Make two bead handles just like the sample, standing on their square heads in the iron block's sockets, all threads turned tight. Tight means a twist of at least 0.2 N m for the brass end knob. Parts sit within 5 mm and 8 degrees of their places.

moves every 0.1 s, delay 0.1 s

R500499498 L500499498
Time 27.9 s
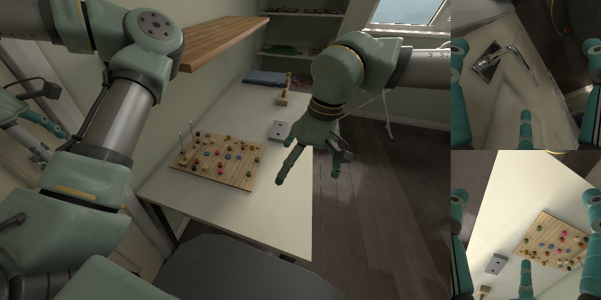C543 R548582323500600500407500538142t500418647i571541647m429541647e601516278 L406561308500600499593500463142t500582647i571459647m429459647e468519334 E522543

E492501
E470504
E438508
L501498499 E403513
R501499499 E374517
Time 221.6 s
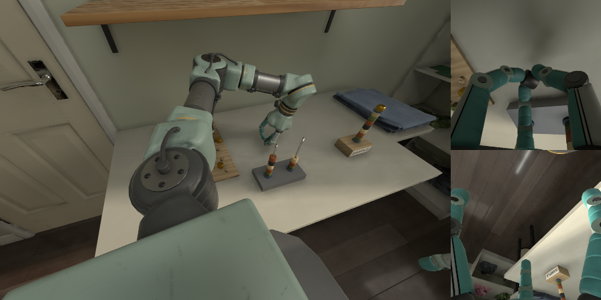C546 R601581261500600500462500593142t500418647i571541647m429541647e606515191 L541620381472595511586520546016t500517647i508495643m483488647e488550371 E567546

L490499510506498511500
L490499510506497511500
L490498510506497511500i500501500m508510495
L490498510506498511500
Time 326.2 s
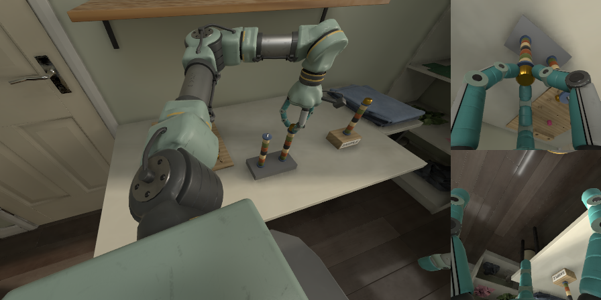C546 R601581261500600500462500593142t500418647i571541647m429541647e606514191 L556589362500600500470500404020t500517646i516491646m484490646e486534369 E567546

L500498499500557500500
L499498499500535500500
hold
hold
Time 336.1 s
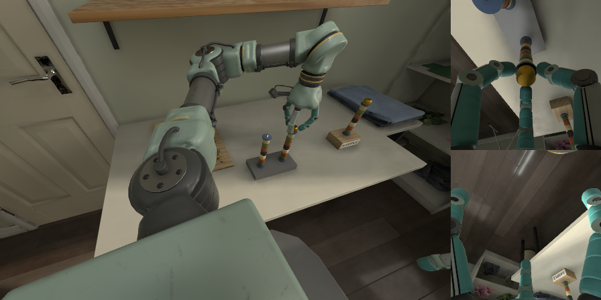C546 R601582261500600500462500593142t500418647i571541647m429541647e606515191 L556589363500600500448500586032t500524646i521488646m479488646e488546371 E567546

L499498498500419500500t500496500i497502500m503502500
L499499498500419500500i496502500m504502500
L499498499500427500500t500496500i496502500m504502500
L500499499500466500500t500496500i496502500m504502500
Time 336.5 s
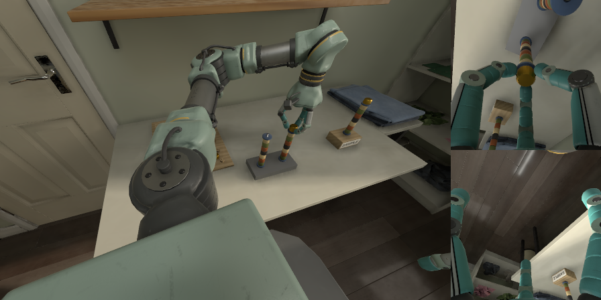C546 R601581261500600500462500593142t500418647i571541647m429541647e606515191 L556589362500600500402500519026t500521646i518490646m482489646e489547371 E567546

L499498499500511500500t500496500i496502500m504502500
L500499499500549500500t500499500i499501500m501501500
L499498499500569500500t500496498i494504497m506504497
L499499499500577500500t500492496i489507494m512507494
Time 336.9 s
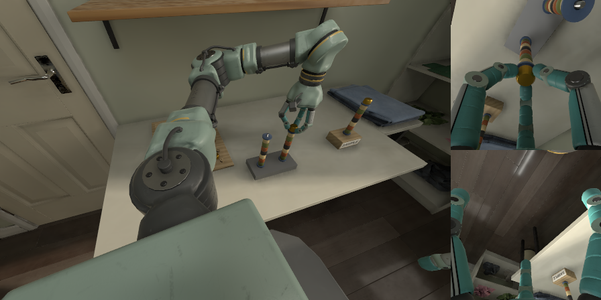C546 R601581261500600500462500593142t500418647i571541647m429541647e606514191 L556589362500600500403500523023t500519647i516490647m483490647e489548371 E567546

L499499499500580500500t500490495i487509492m515507492
L499498498500581500500
L499498498500581500500
L499498498500581500500
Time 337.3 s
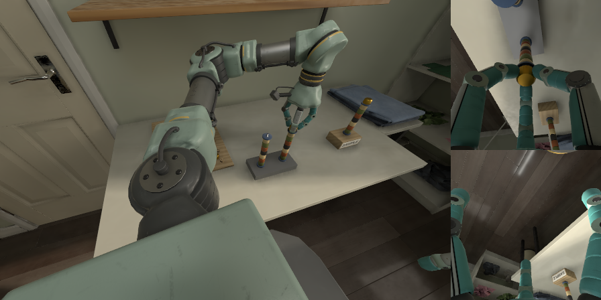C546 R601581261500600500462500593142t500418647i571541647m429541647e606514191 L556589362500600500451500587020t500518646i515491646m484491646e488545371 E567546

L500498499500581499500
L500498499500581499500
L500498499500581500500
L499498498500581500500
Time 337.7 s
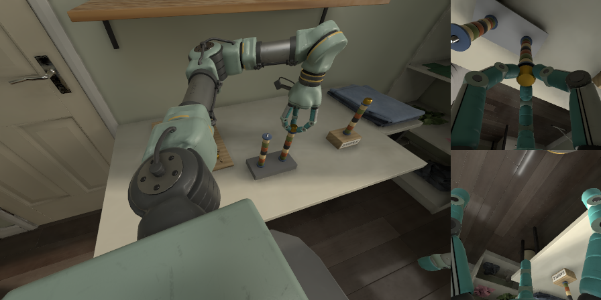C546 R601581261500600500462500593142t500418647i571541647m429541647e606514191 L556589362500600500531500595020t500518646i515491646m484491646e488543370 E567546

L499498498500581500500e502488498
L499498498500581500500
L499497499500581500500
L499497499500580500500
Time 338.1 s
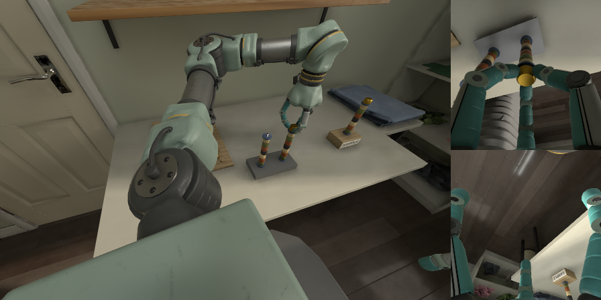C546 R601581261500600500462500593142t500418647i571541647m429541647e606514191 L556589362500600500595500530020t500518646i515491646m484491646e487539370 E567546

L499498499500580500500
L499498499500581499500
L499498498500581500500
L499498498500581500500
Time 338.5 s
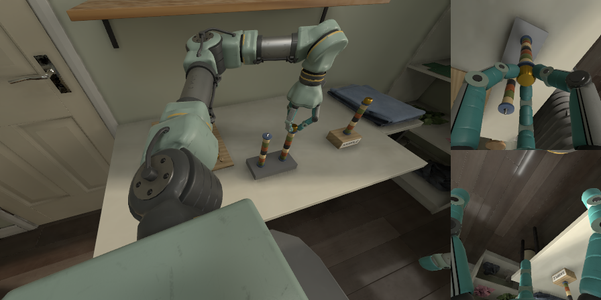C546 R601581261500600500462500593142t500418647i571541647m429541647e606514191 L556589362500600500591500459020t500518646i515491646m484491646e487537370 E567546

L500497498500581500500
L500497499500581500500
L500497499500581500500
L499498499500581500500
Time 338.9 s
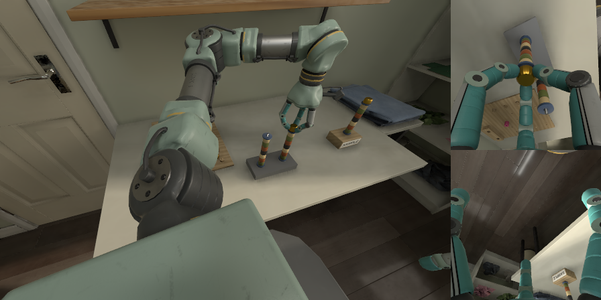C546 R601581261500600500462500593142t500418647i571541647m429541647e606514191 L556589362500600500521500402020t500518646i515491646m484491646e486535369 E567546

L499498499500581500500
L499498498500581500500
L499498498500577500500
L499497498500558500500
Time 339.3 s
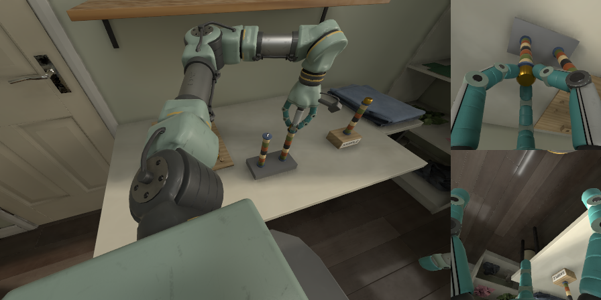C546 R601581261500600500462500593142t500418647i571541647m429541647e606514191 L556589362500600500442500418020t500518646i515491646m484491646e486534369 E567546

hold
hold
hold
L500498499500502500500
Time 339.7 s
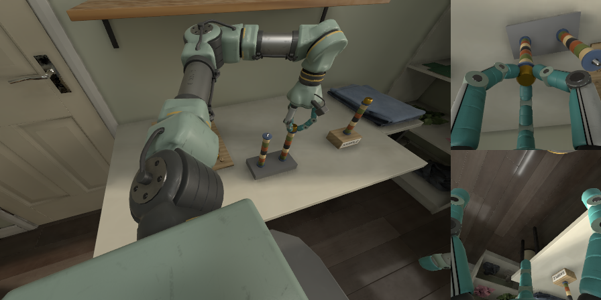C546 R601581261500600500462500593142t500418647i571541647m429541647e606514191 L556589362500600500421500439020t500518646i515491646m484491646e486533369 E567546

hold
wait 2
Lt500493497i491505496m510505495
L499499498500496500500t500498499i497502499m504502499e501498500
L499499498500477500500t500501500i501500500m499500500e502498500
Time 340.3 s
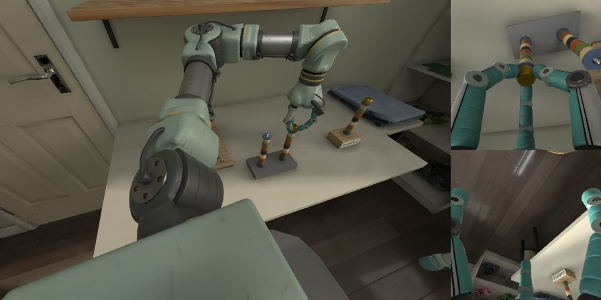C546 R601581261500600500462500593142t500418647i571541647m429541647e606514191 L556589362500600500420500440020t500518646i516491646m484491646e486533369 E567546

L499499498500454500500t500502500i502499500m498499500
L499499499500435500500t500503500i502498500m497498500
L499499499500425500500t500503500i502498500
L499499499501421500500m498499500
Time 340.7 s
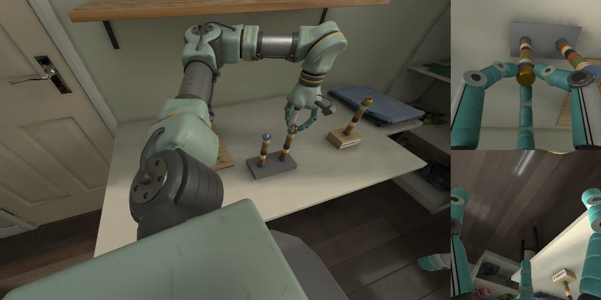C546 R601581261500600500462500593142t500418647i571541647m429541647e606515191 L556590362500600500445500416025t500521646i518490646m482490647e486533369 E567546

L499499499501420500500i502499500
L499498498500419500500t500501500m499499500
L499498499500419500500m499499500
L499498499500419500500t500501500i501499500
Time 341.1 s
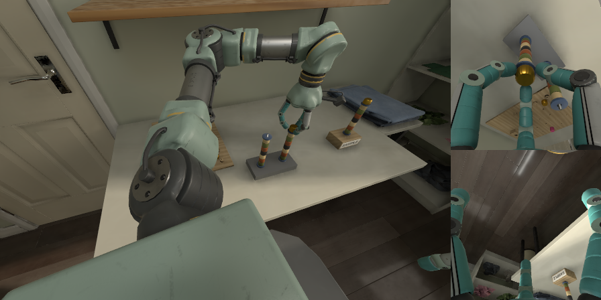C546 R601581261500600500462500593142t500418647i571541647m429541647e606515191 L556590362500600500523500403030t500523646i520489647m480489647e486536369 E567546

L499499499500419500500
L500499499501419500500
L500499498500419500500
L500498498501419500500
